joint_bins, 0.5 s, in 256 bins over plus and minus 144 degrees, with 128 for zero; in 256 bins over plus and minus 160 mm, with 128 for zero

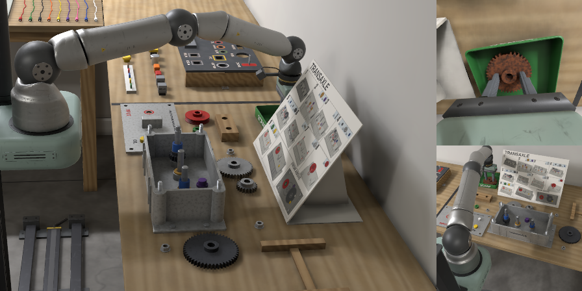R joints -15 74 -4 36 4 69 12, 748 169 32, 1 0 -100, -1 100 0, 45. Torso joints 577. Camera 173 -1766 957, 17 87 -46, 99 -16 6

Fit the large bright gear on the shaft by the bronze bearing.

128 127 128 128 128 128 128 103 128
